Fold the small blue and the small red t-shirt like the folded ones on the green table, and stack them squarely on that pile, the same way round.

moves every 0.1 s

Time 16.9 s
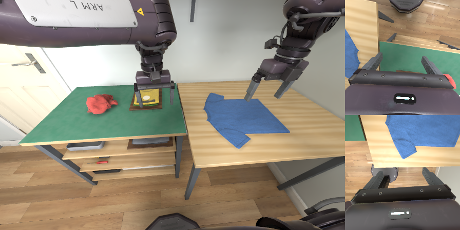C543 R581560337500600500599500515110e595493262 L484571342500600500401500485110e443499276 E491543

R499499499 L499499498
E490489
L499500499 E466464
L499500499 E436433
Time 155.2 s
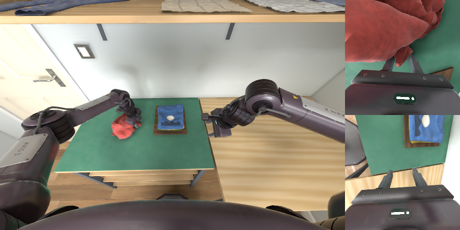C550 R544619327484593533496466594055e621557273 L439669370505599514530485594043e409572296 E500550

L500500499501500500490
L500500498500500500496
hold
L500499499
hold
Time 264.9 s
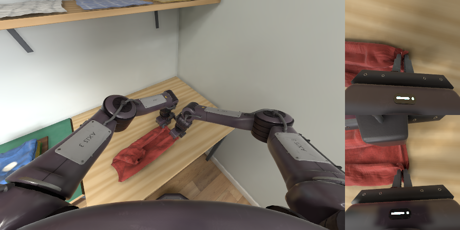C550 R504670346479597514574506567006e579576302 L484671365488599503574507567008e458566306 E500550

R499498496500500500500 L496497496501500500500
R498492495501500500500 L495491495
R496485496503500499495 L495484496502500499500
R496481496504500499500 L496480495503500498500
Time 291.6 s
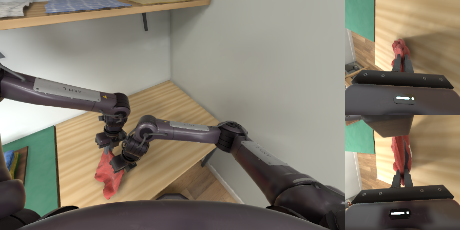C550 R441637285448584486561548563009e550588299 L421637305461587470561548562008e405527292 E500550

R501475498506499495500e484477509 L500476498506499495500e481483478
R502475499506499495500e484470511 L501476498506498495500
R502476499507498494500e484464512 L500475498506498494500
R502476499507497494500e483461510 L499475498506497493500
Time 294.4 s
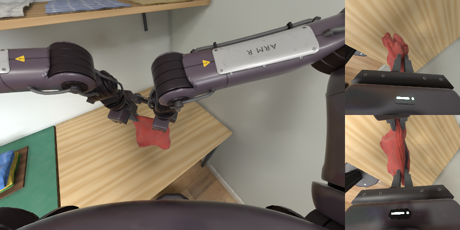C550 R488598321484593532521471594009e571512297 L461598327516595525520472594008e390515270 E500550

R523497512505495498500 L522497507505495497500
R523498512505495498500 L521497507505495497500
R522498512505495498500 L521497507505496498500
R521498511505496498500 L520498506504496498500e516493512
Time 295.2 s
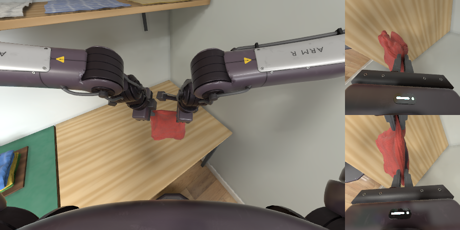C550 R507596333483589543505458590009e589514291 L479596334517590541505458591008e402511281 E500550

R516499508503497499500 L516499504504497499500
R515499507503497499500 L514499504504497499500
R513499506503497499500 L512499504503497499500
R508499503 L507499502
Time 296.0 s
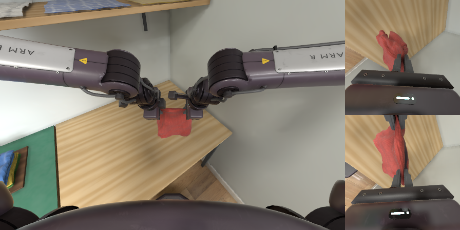C550 R515596337482587546500453588009e596516288 L486596336517587546500453588008e408510285 E500550

hold
hold
L499499498
R499500498
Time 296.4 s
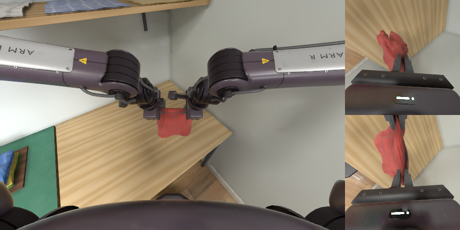C550 R515596337482587546500453588009e596516288 L486596336517587546500453588008e408510285 E500550

hold
R500499499
hold
hold
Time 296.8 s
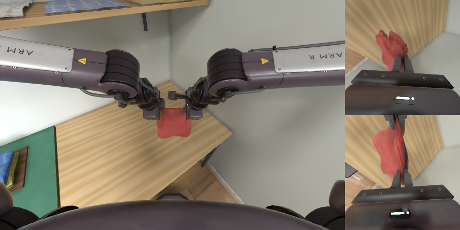C550 R514596337482587546500453588009e596516288 L486596336517587546500453588008e408510285 E500550

L500499499
hold
hold
hold
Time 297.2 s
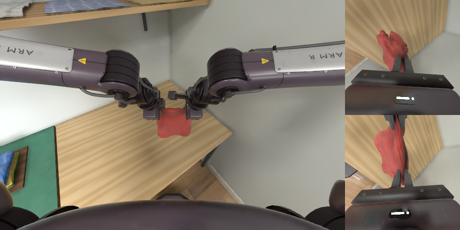C550 R514596337482587546500453588009e596516288 L486596336517587546500453588008e408510285 E500550

hold
hold
hold
hold
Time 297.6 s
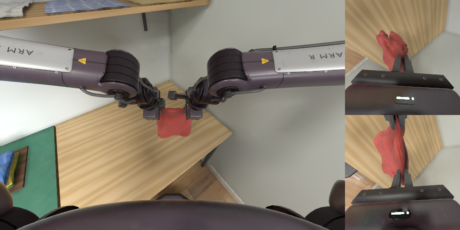C550 R514596337482587546500453588009e596516288 L486596336517587546500453588008e408510285 E500550

hold
hold
hold
hold
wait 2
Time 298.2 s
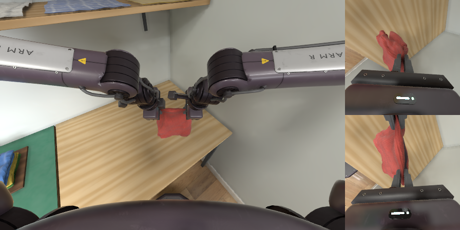C550 R514596337482587546500453588009e596516288 L486596336517587546500453588008e408510285 E500550

B498501502
B490506512
B478513527
L496497495501500499500 B465520542
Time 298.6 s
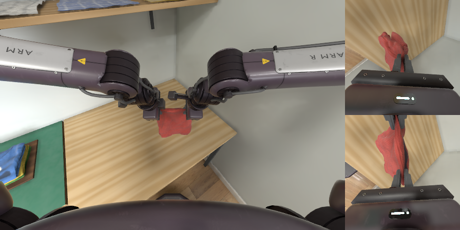C551 R514597336482587545500454589009e594516286 L486597335516588545500454589008e406509282 E500550

B456525552
B453526555
B455525552
B463520543
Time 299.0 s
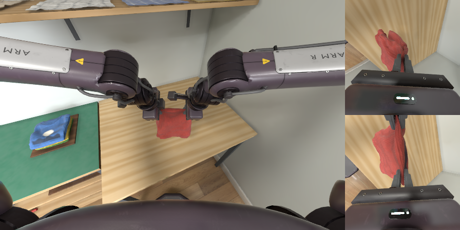C550 R515596337483587546499453588009e601516290 L487596336518587547500453588008e412510290 E500550

B476513530
B490505513
B498506505
R502501503500500500500 B496515508
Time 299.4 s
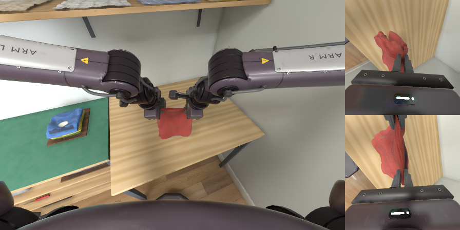C550 R514597338482587546500453589009e596517288 L486597337516587546500453588008e408510286 E500550

B490527516
R490496492 B485539524
B481548529
B478554532
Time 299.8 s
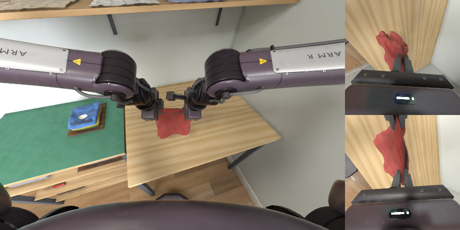C550 R513596336483587546499453588009e599516289 L485596336517587546500453588008e410510286 E500550

B476556534
B477556534
B478553533
B480549530
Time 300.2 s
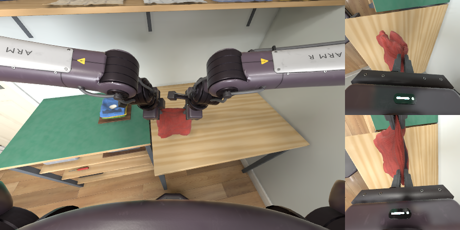C550 R514596337483587546500453588009e596516288 L486596336517587546500453588008e408510285 E500550

B483542526
B487533521
B492522514
B496510506
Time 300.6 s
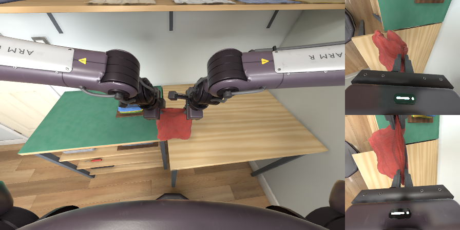C550 R516596337483587546499453588009e599516289 L487596337518587547500453588008e411510286 E500550

B501506502
B505513503
B508526505
B511539508
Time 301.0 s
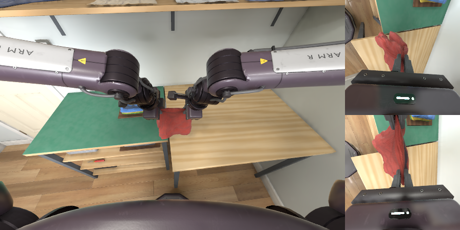C550 R513597337482587546500453588009e594516288 L485596337516587546501453588008e406510285 E500550

B514548510
B516554511
B516555511
B516553511
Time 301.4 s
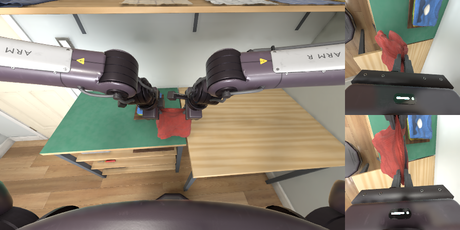C550 R515596337483587546500453588009e600516287 L486596336517587546500453588008e412510284 E500550

B514547510
B512540508
B509530506
B506519504
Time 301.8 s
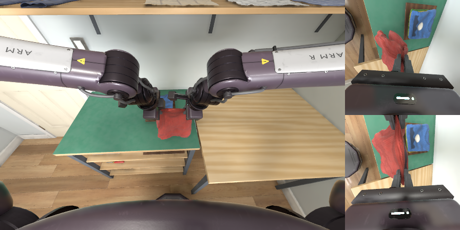C550 R515596336483587546500453588009e599516287 L487596336518587546500453588008e411510284 E500550

B503508502
B507504501
B517506502
B528512504
